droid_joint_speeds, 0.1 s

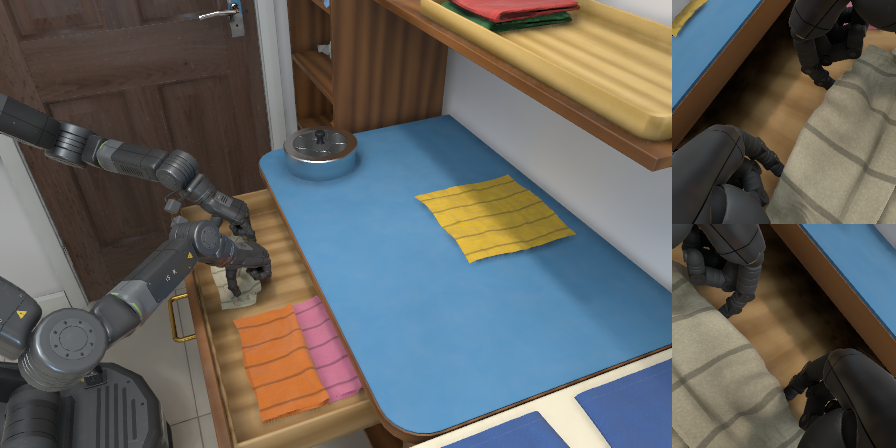R joints 48 24 -64 83 28 -53 33, 550 -56 669, 3 1 -100, 91 42 3, 43, tips 15 7 124, 15 87 126, 6 43 74, -10 40 66, -22 39 60. L joints 40 25 -53 86 28 -55 23, 542 87 669, 2 -1 -100, -90 43 -2, 42, tips 15 -7 124, 15 -86 126, 6 -43 74, -10 -40 66, -21 -39 60. Torso joints 237. Base. Camera 475 -921 1470, 24 76 -61, 95 -32 -3

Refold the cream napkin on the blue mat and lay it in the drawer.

[0.03, -0.02, 0.00, -0.04, 0.03, 0.01, -0.03, 0.67, 0.000, 0.051, 0.000, 0.000, -0.050, -0.005, 0.000, 0.000, 0.000, 0.000, 0.000, 0.000, 0.000, 0.000, 0.000, 0.03, -0.02, 0.00, -0.04, 0.02, 0.00, -0.02, 0.69, 0.000, -0.047, -0.004, 0.000, 0.050, 0.000, 0.000, 0.000, 0.000, 0.000, 0.000, 0.000, 0.000, 0.000, 0.000, 0.000, 0.000, 0.000, 0.00]
